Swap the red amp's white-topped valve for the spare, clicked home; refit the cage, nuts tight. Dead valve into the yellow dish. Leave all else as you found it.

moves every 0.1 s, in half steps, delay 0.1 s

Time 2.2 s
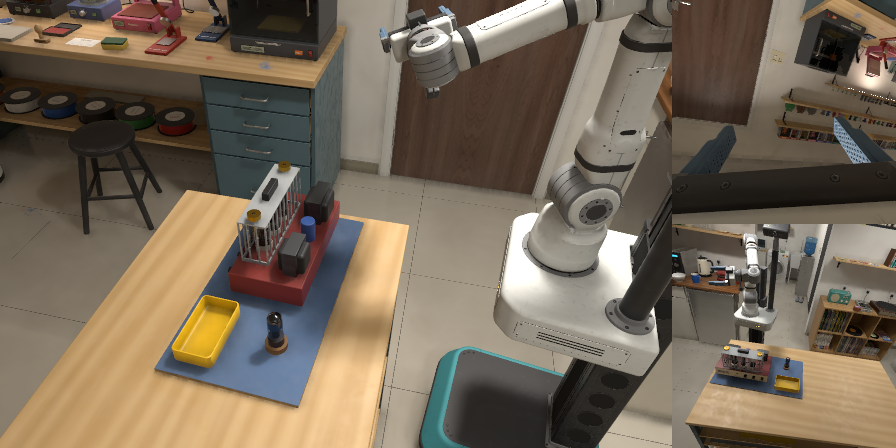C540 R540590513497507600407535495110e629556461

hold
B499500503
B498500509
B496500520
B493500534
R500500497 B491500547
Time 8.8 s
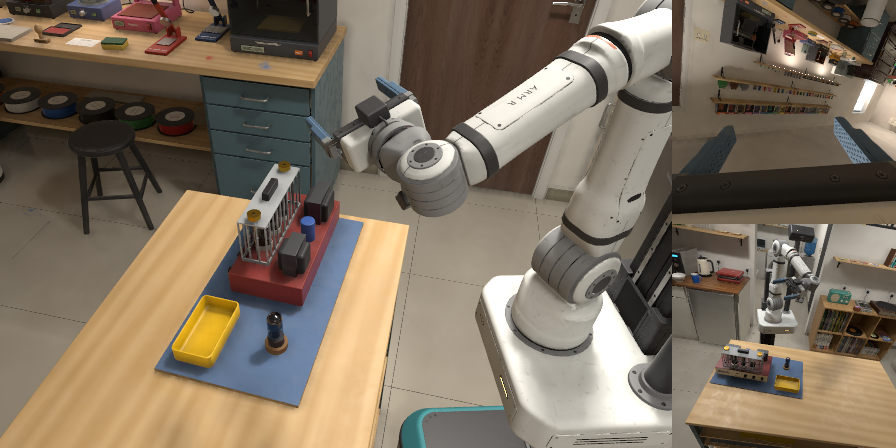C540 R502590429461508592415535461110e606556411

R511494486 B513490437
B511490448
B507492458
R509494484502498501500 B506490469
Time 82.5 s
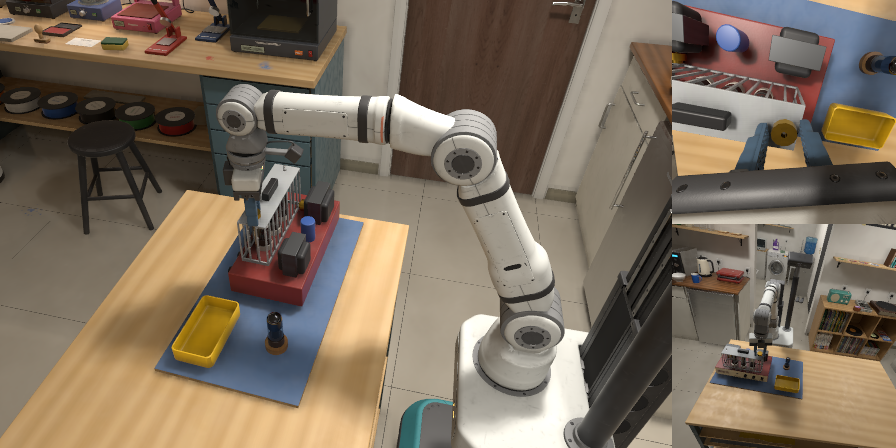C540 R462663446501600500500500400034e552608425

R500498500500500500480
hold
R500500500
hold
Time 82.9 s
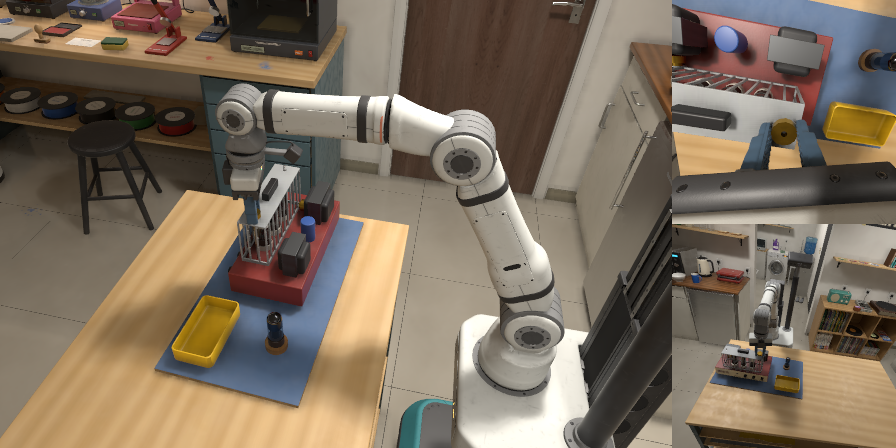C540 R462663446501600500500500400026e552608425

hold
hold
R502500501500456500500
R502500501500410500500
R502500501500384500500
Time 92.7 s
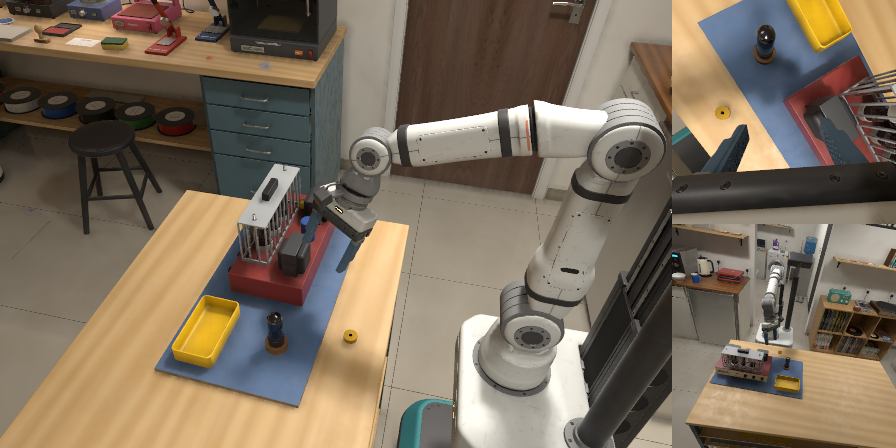C540 R496670428462592489430480568080e605596412

R470478547488538513500
R470476547487538515500
R470476550488538516500
R472476551489536514500
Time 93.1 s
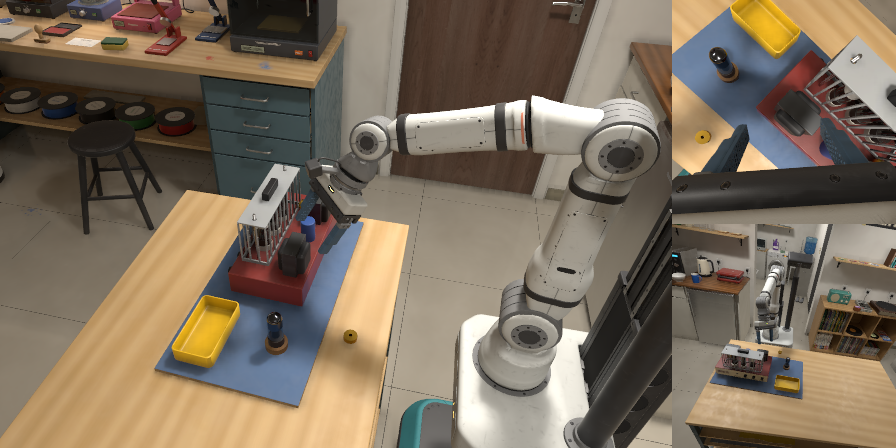C540 R490665438451587492452481586080e604596412

R470478550489536514500
R470478550489538514500
R473476550489538514500
R473476550489538514500
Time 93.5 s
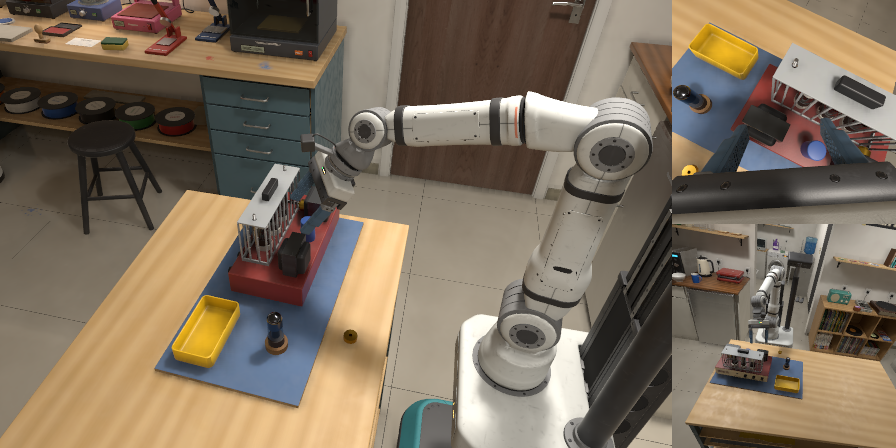C540 R483660449441581500481486597080e601596413

R473476550488538516500
R472476551488538516500
R474476553489538514500
R473476550489536514500
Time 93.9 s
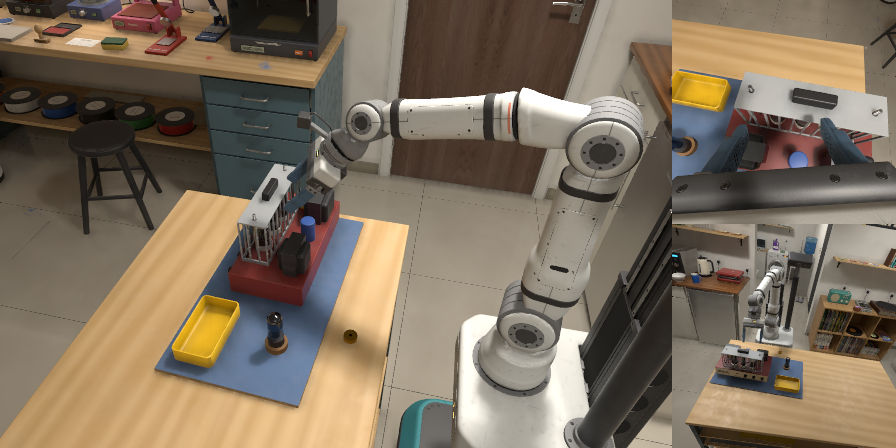C540 R478656459434575510508493599080e598596414

R478478543491532513500
R483484537492526511500
R489490522495516506500
hold
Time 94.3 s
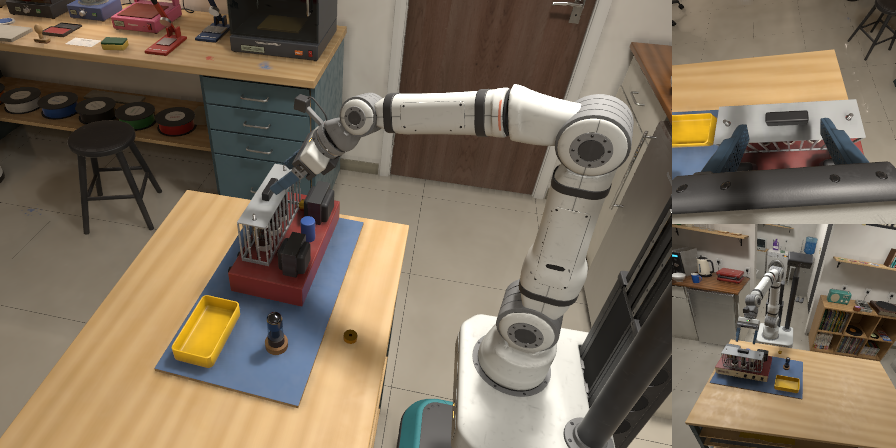C540 R474652466432571518526501597080e596596415

hold
hold
hold
R484522505
R470542510
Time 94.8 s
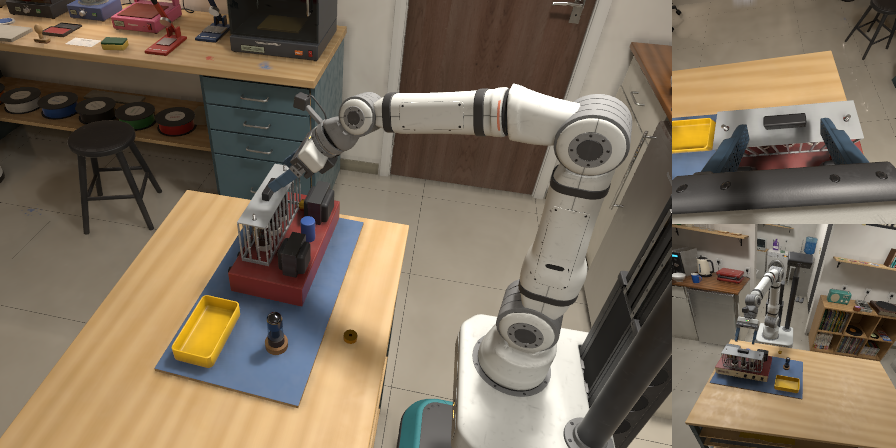C540 R474652466431571518526501597080e596596415

R462554512
R468544509
R484526505
hold
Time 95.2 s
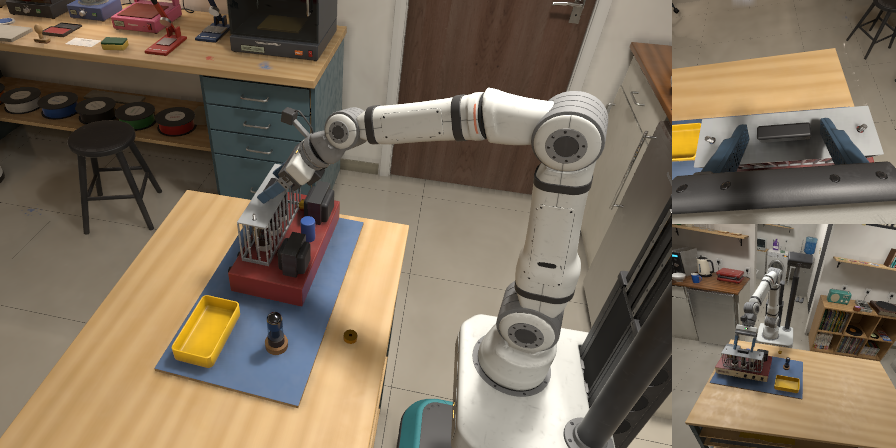C540 R467661468432571518526501597080e589596419

hold
R501498498502500501466
hold
hold
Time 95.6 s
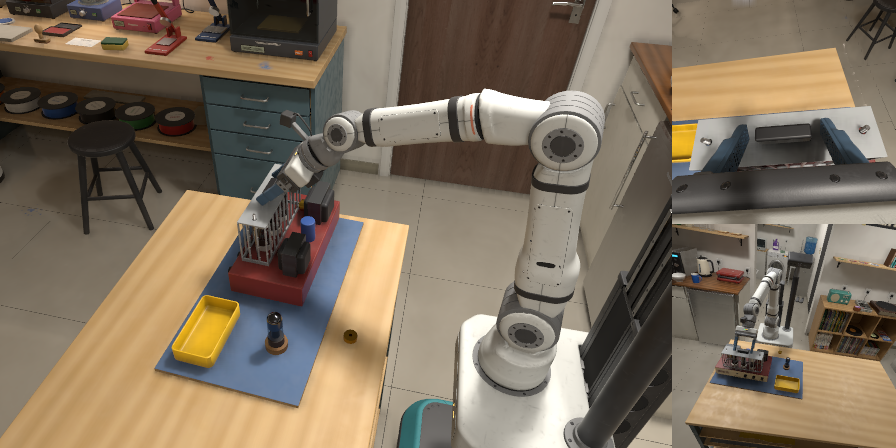C540 R467662468431570519526500597080e588596419

hold
hold
hold
hold
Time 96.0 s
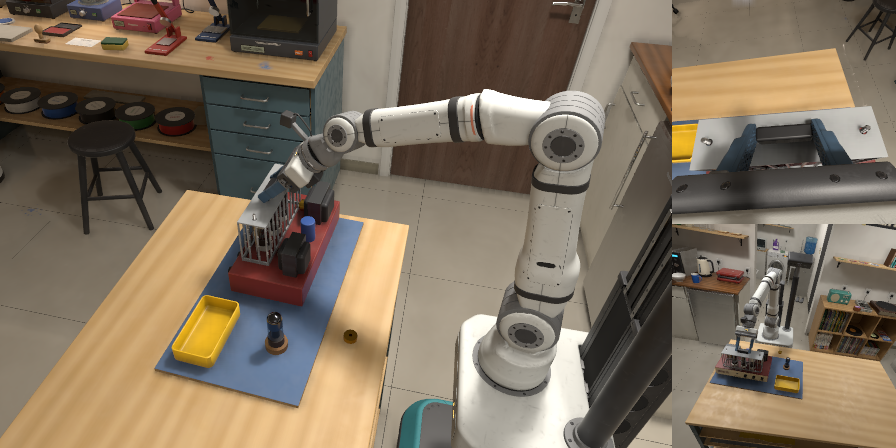C540 R467662468431570519526500597060e588596419

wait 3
R500492500
R500484500
R500474500
R502470501
R503462500
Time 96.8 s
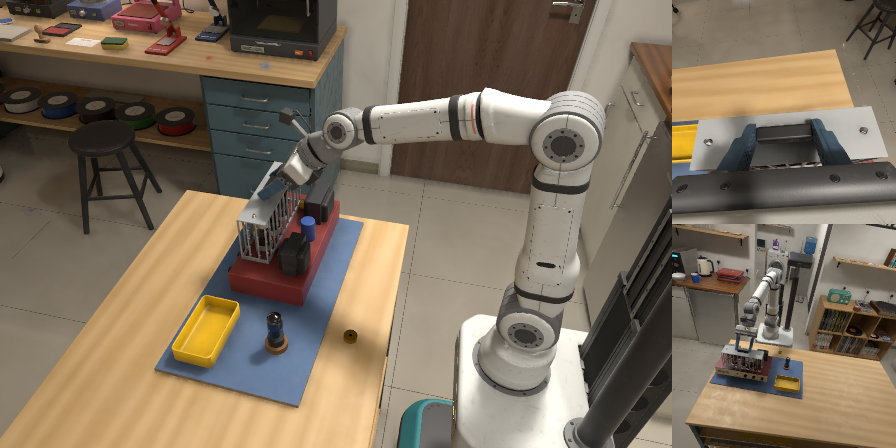C540 R467660468432571519526500597060e588596419

R500454500
R500434500
R500416500
R502404501
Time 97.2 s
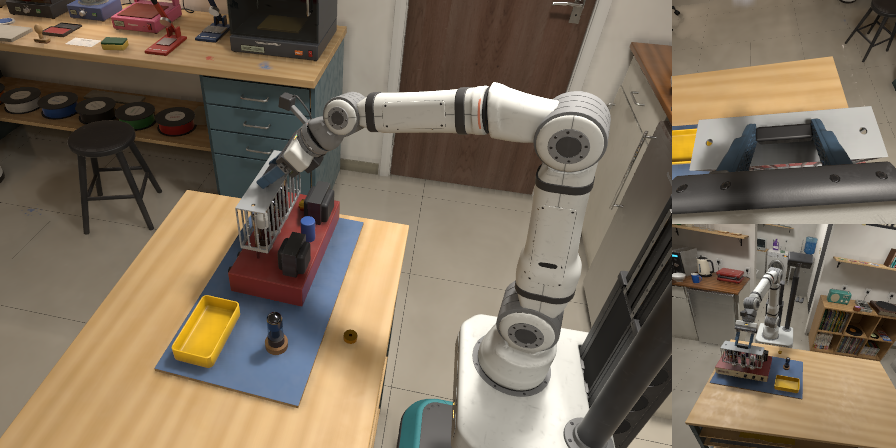C540 R467649468432571518526500597060e590596418

R501400498
R500394500500504500500
R493394500502508501500
R463436493502512501500
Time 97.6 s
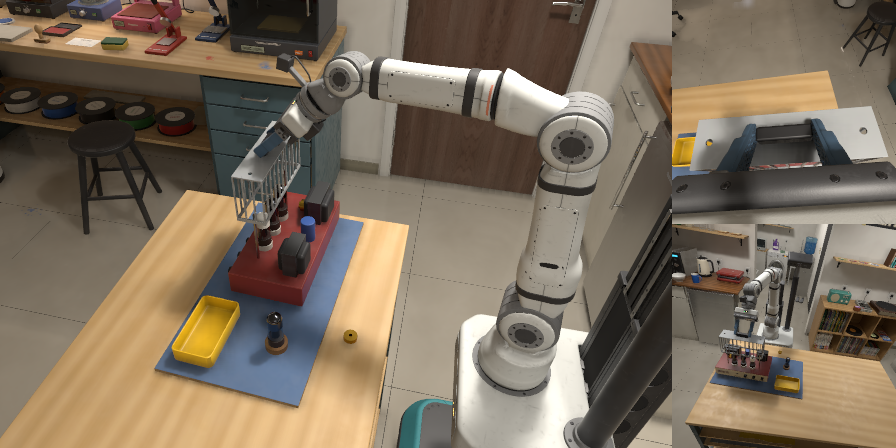C540 R467632468432571519527500596060e590596418

R427494484500512503500
R405546477499510502500
R405564477499508502500
R411570476500508500500
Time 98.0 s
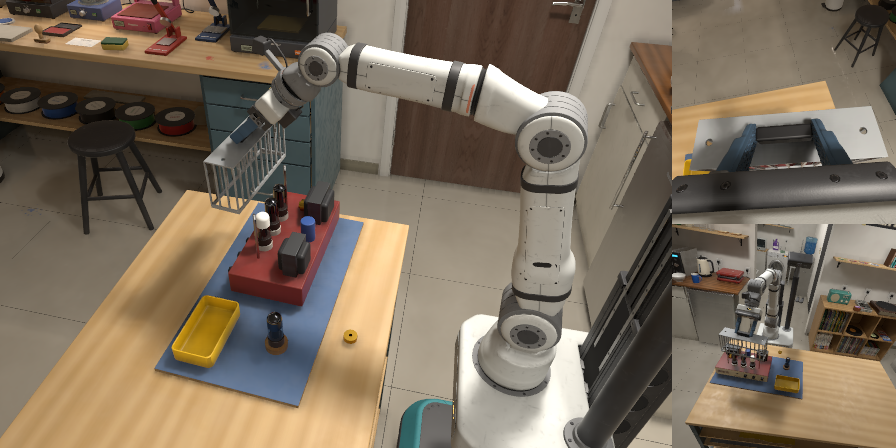C540 R455628466433571524534500594060e581597420

R408574477500508500500
R408574477502508501500
R409574478500508503500
R411574476500508503500
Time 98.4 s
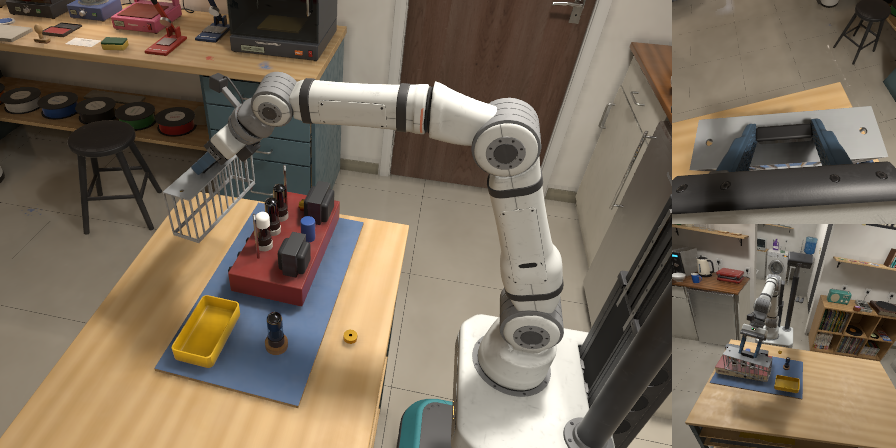C540 R434644461435571529541500591060e560604422

R414580479500510500500
R433592483500510500500
R454602488500508500500
R479600495499508502500
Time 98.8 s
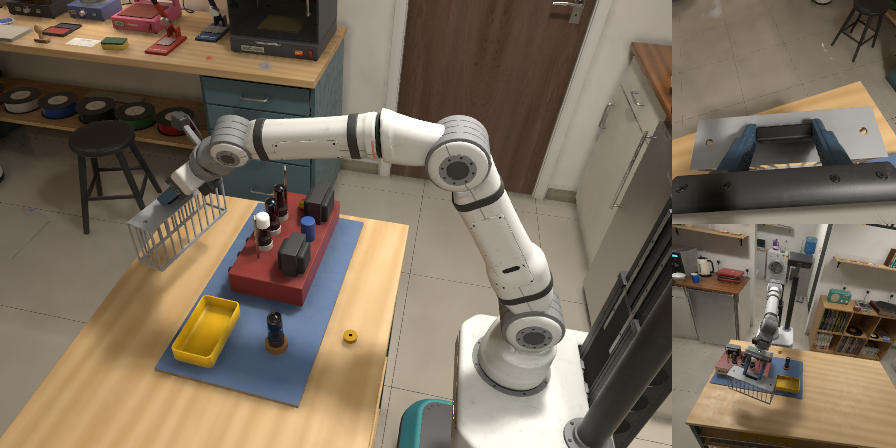C540 R419662457437571533547500588060e545611422

R494590498500506500500
R503566500500504500500
R504542501500502500520
R503518500
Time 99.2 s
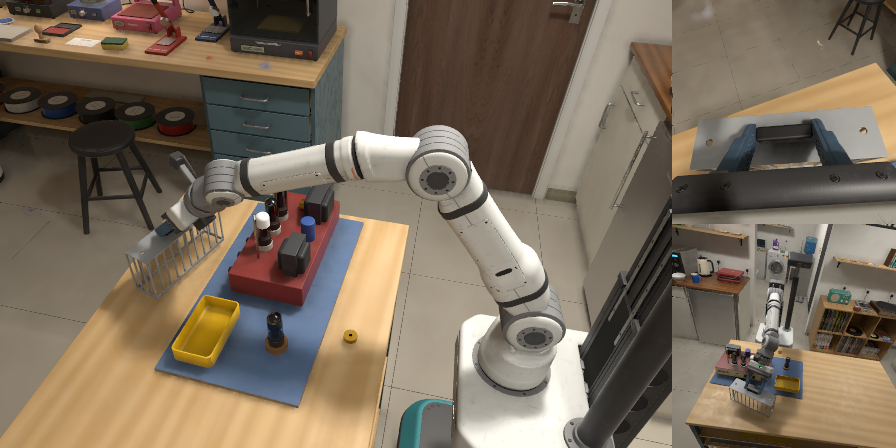C540 R417677456439571535550500587060e542614422

hold
hold
hold
hold
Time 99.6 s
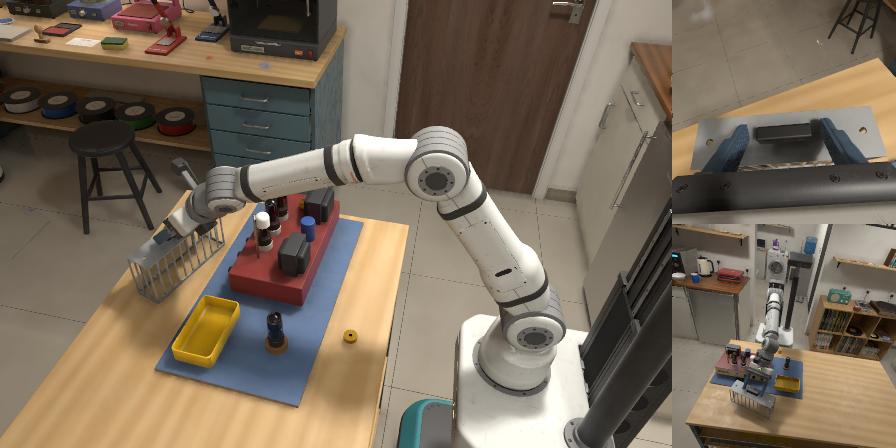C540 R417679456439570536550500586080e541614422

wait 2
R512478494499506502500
R526456489496512502500
R534446490491524506500
R534458500486532505460
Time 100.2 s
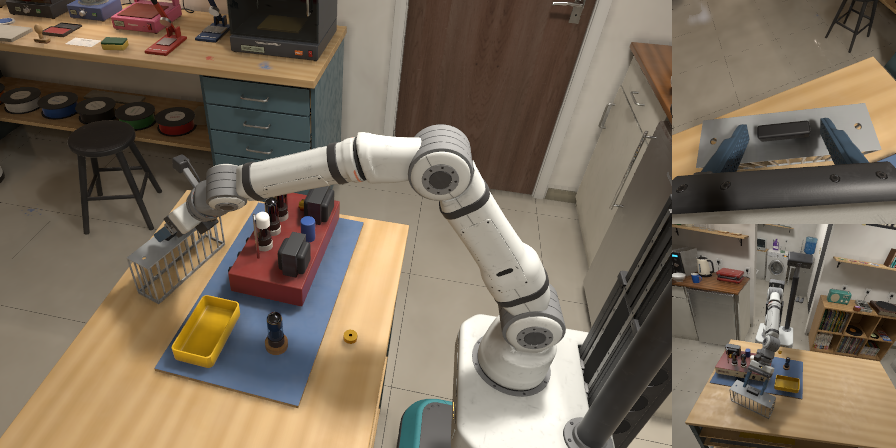C540 R420674455440570538555502584080e546611420

R534472510484538505460
R540476520484538505460
R544480528485538507461
R543482529485538507500
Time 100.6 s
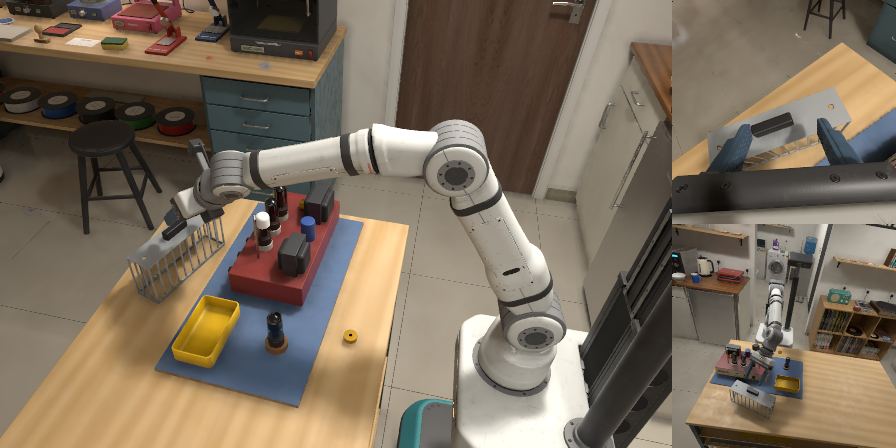C540 R428668457447573544574513566064e549609420

R544482528485538507500
R544480528485538507500
R546480529485538507500
R544480528485538507500
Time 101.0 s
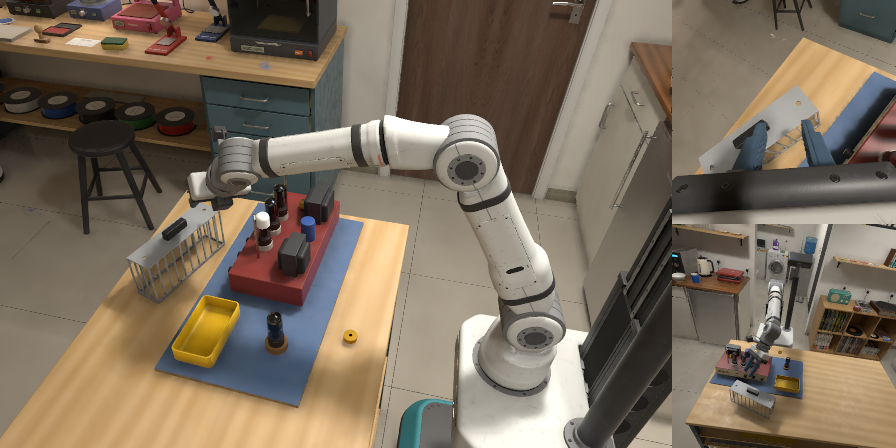C540 R435665462455575549586522546038e552607420

R544482528485538507500
R544482525485540507500
R545482526484540505500
R544482525484538505500
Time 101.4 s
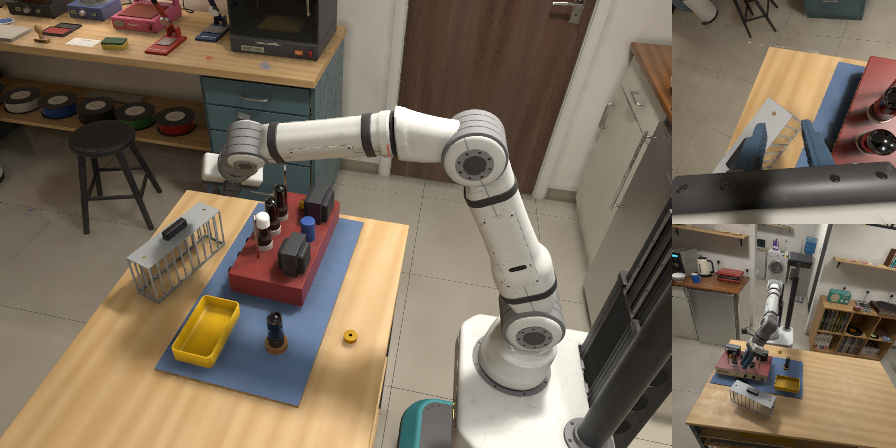C540 R444662468465578551594530519038e555606421

R545480526485538507500
R544480525485538507500
R544482525485538507500
R544482525485538507500
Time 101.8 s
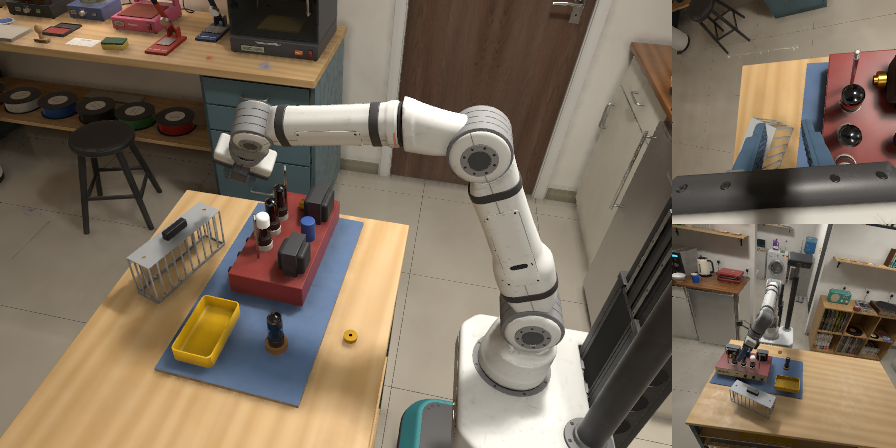C540 R453658473475583550593534490038e558605423

R544482525485538507500
R544482525485538507500
R544482525484538505500
R545480523485538507500
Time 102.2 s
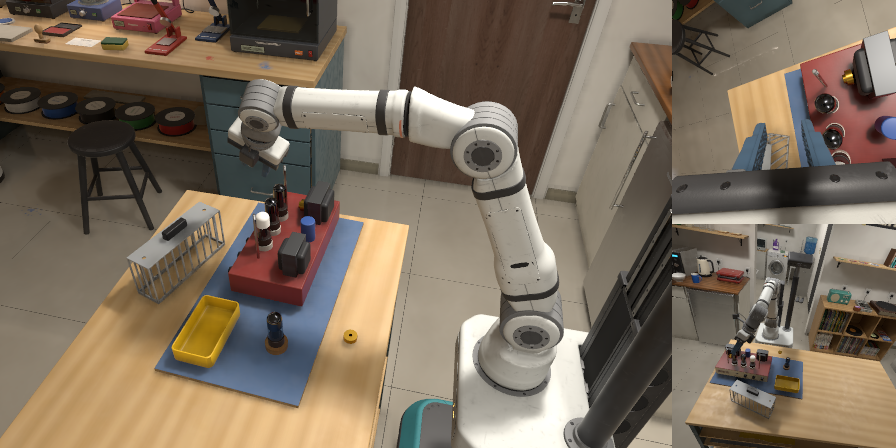C540 R461654478484587547586536463038e560604425

R545482523485538507500
R543482522485538507500
R542482524484538505500
R542482524485538507500
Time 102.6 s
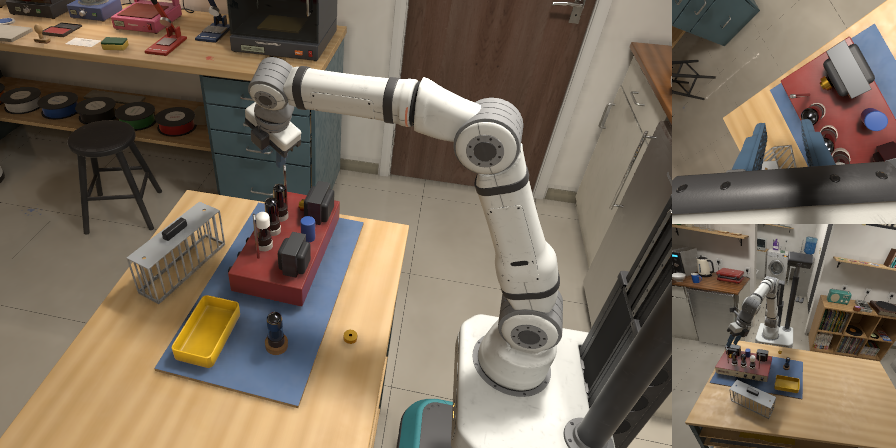C540 R471650483492592539569533435038e562604428

R542482524485538507500
R540486520485538507500
R534496515484538505500
R528506513485538507500
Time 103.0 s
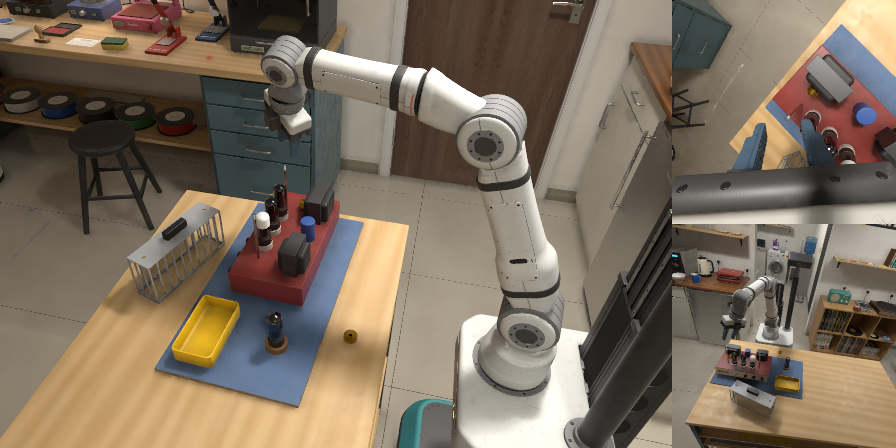C540 R478647487497595532551529419038e563604430

R520518510485538507500
R515528506485538507500
R509540502484538505500
R504548498485538507500
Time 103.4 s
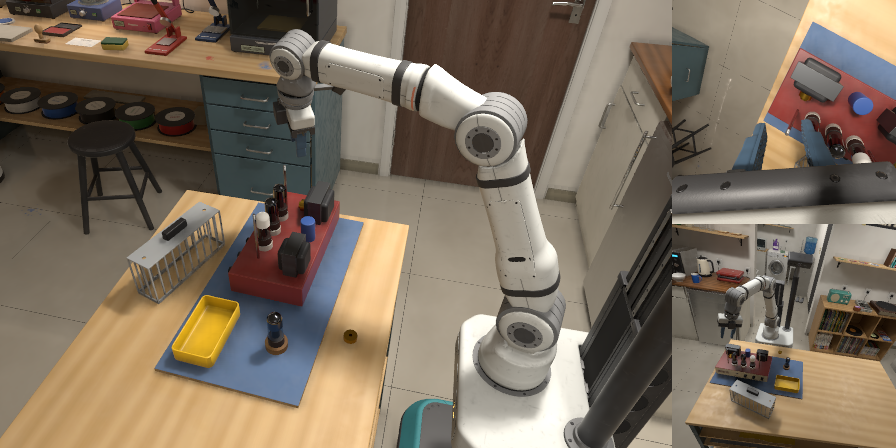C540 R483651490500598521523520405038e563604433

R501552496485538507500
R499552494485538507500
R500552497484538508500
R500550497484538508500
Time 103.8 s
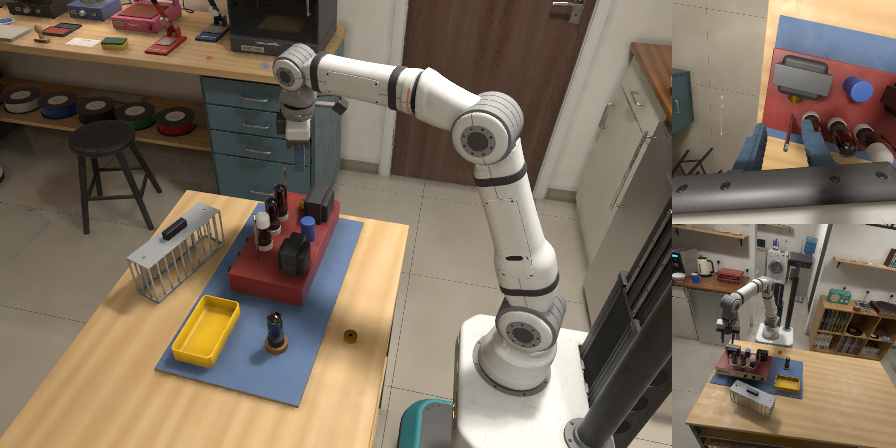C540 R483660489500599511499511401038e563605435

R500544497485534507500
R500536497489526504500
R500520497493514502500
R501506498
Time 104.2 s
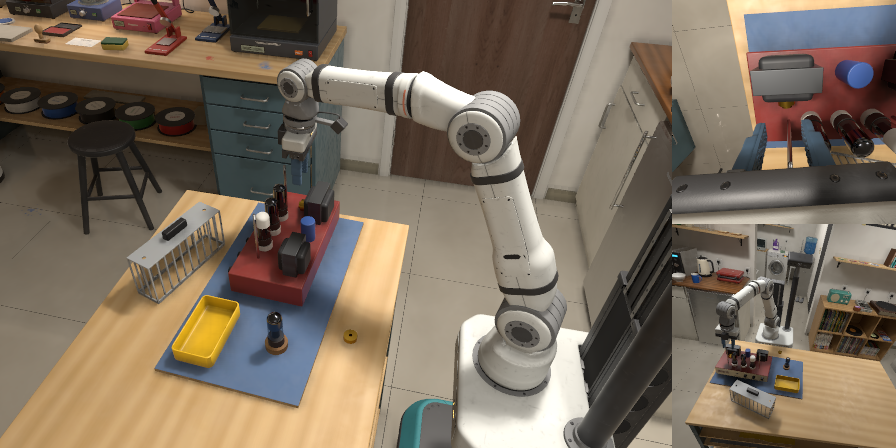C540 R483669488497600502476501403038e562606437

R500500500500500500500
hold
hold
R498526499
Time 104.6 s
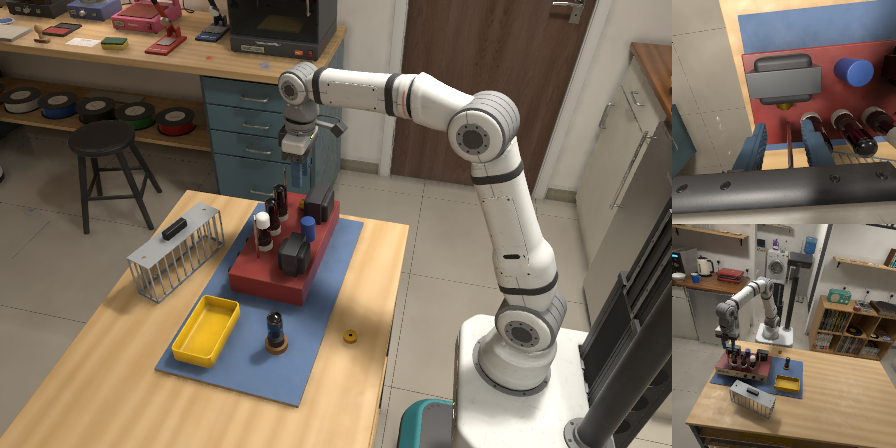C540 R483670488497600501474500404038e562606437

R498554499
R498574499
R500570500
R501560498
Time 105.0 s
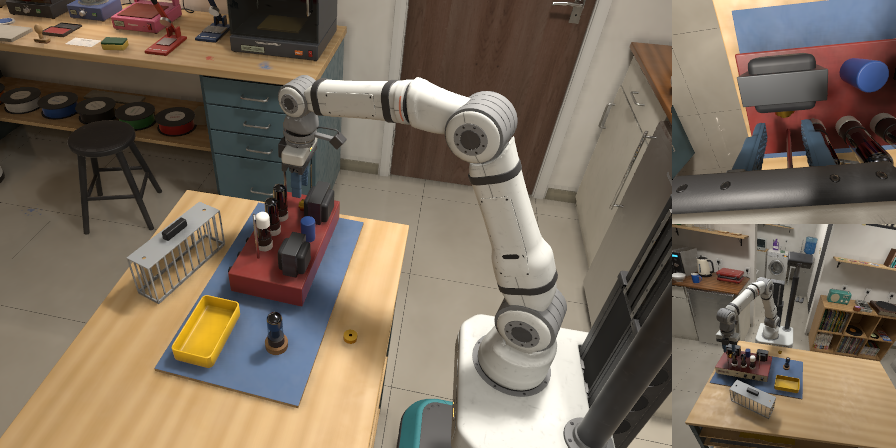C540 R482681488497600501474500403038e561606438

R501546498
R500526500
R500510500
hold
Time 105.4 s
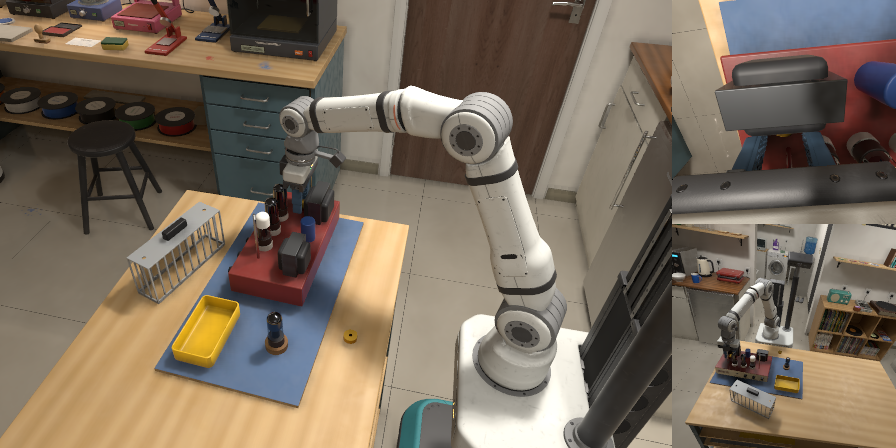C540 R482689488497600501474500403038e560607439

R501500498500500500476
hold
hold
R500498500
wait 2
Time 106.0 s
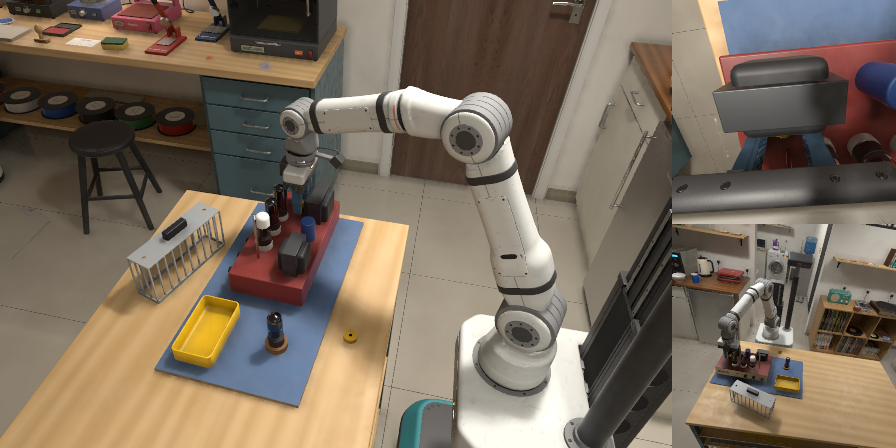C540 R483689488497600501474500403038e560607439

hold
hold
hold
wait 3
R500470500
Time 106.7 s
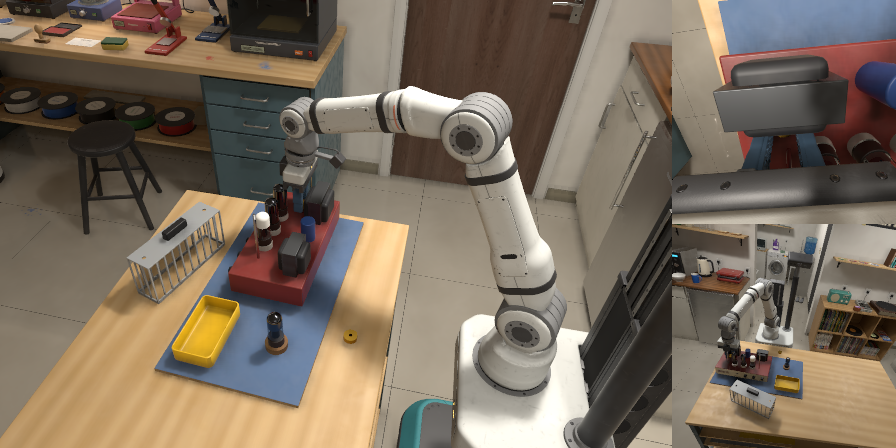C540 R483689488497600501474500403025e560607439

R500438500
R500414500
R502414501500498500500
R500416500500486500500
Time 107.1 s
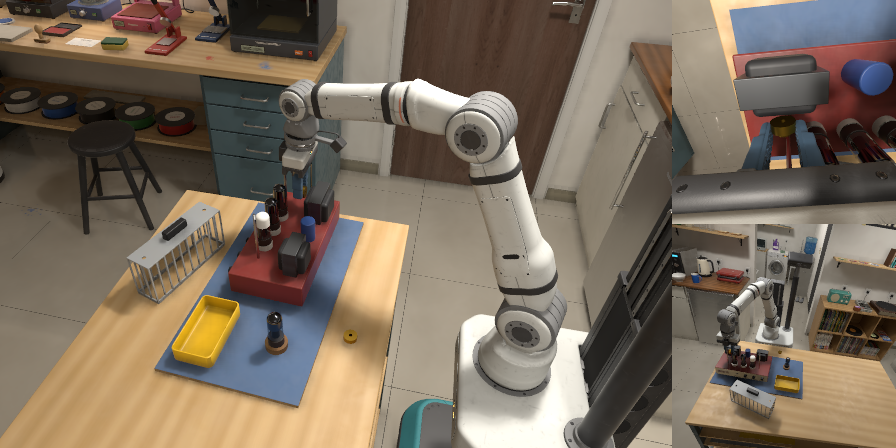C540 R483675488497600501474500403025e562606437

R501418498500472500500
R509426494500462500500
R518442489500458500500
R537472477500458500500
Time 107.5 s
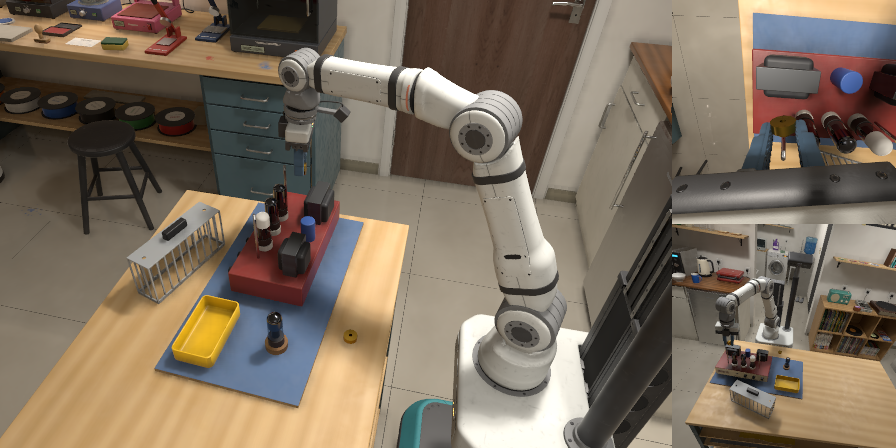C540 R484662487496600500493500400025e563605437

R552498466500458500500
R565520459498458499500
R569528457498458499500
R570534455498460499500
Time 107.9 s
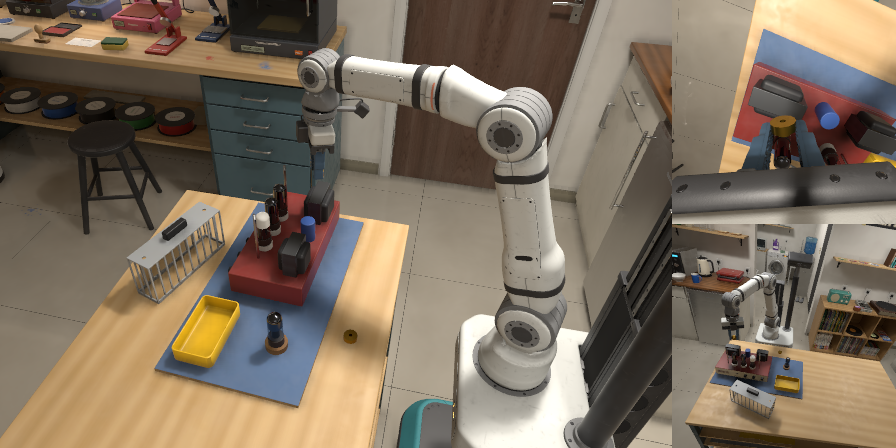C540 R496663479496600499526500404025e575600429

R573534455500460500500
R573534455500458500500
R572534453501458498500
R569536454500458497500
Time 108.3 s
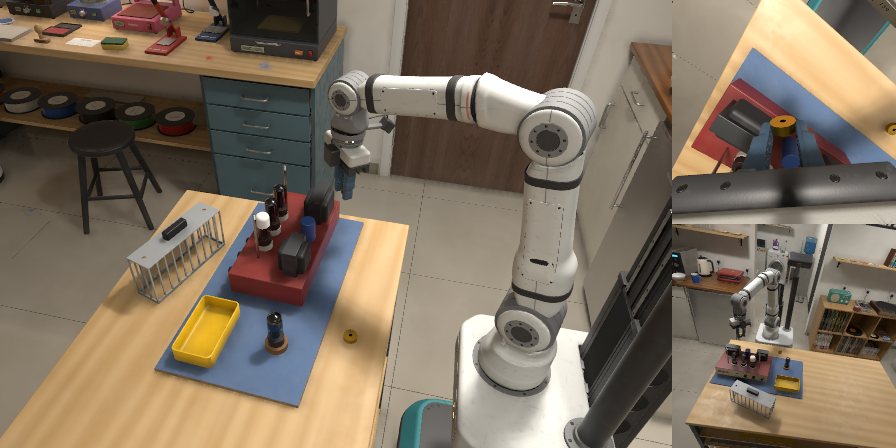C540 R510670471497600499553501415025e588596421

R566538457498458499500
R559544464498458499500
R549552471500458500500
R534562478500458500500
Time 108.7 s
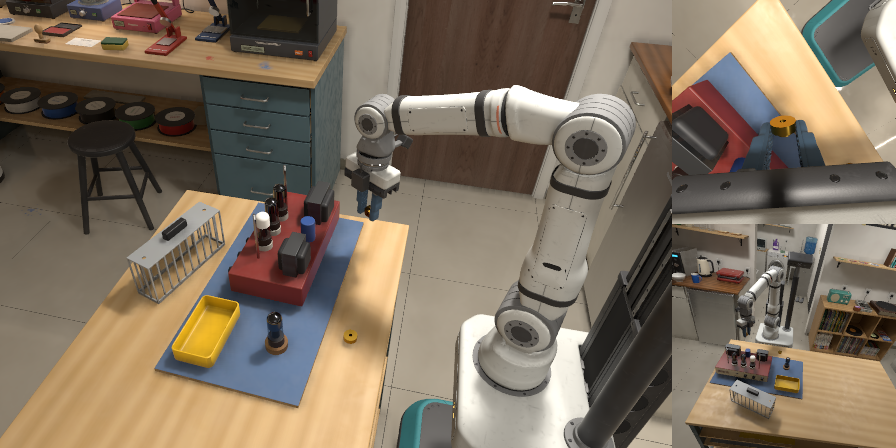C540 R521678464498600498572500431025e596596416

R523570485500458500500
R512580491500458500500
R505586496500458500500
R501582498500462500500
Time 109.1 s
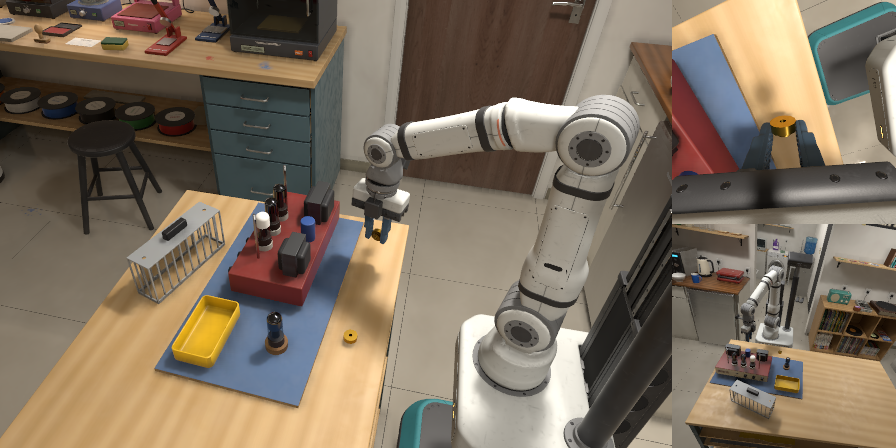C540 R526692461498600497589500455025e597596415

R500570500500468500500
R500550500500480500500
R500532500500490500513
R500514500
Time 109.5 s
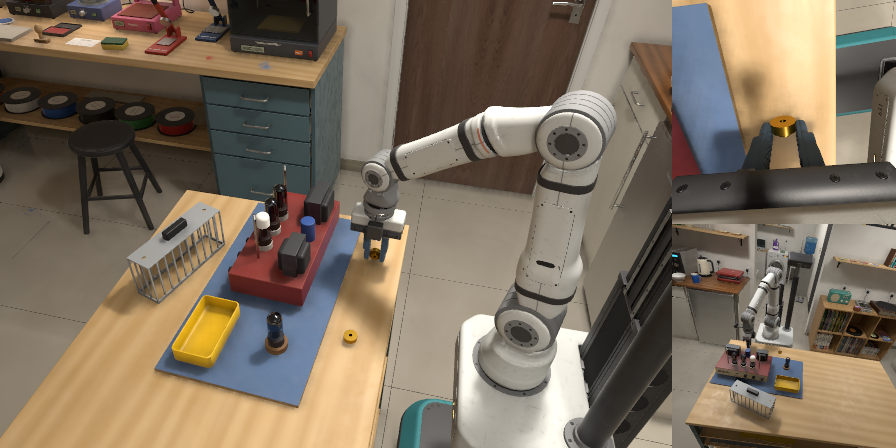C540 R526705461499600497596500473025e591596419

R500504500
hold
hold
hold
R502498501488500503500
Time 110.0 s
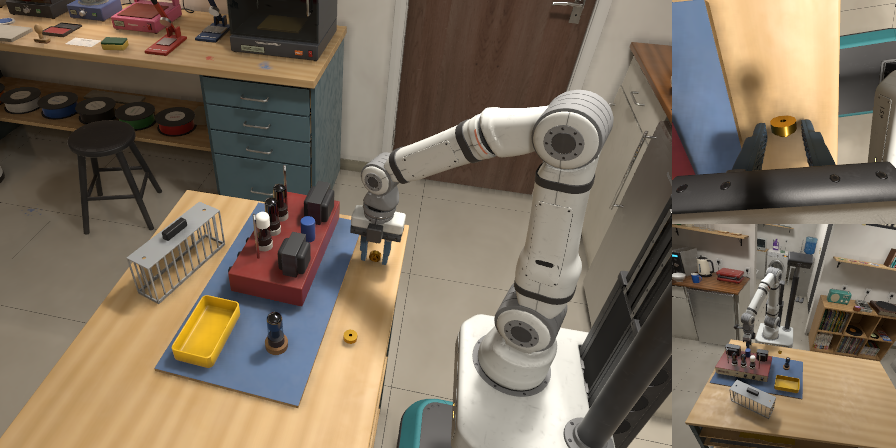C540 R526706461499600497596500474038e590596420

R502496501475500507500
R500494503466500510500
R500492503462500512500
R500494503462500512500
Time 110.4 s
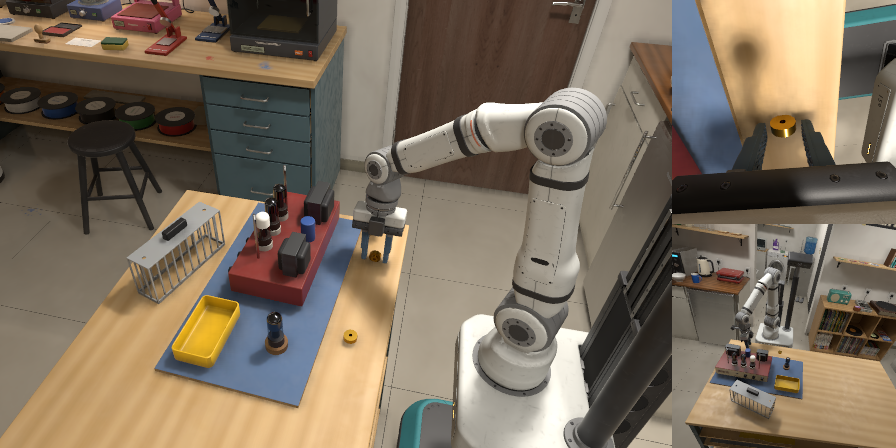C540 R526705461493597477596500474038e587597424

R502496504460500510500
R502500501460500510500
R503502502460500510500
R500504503462500512500
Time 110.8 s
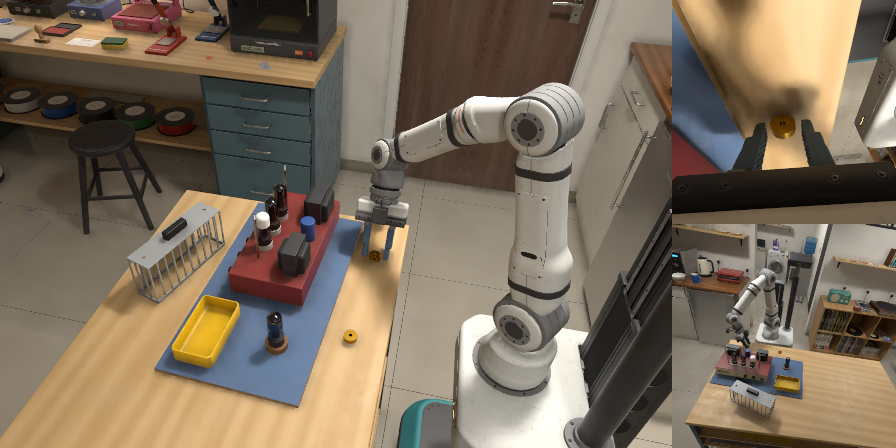C540 R526705462487586451596500474038e582599434

R500504503464500511500
R500504503468500509500
R502504501475500507500
R502502501485500504500
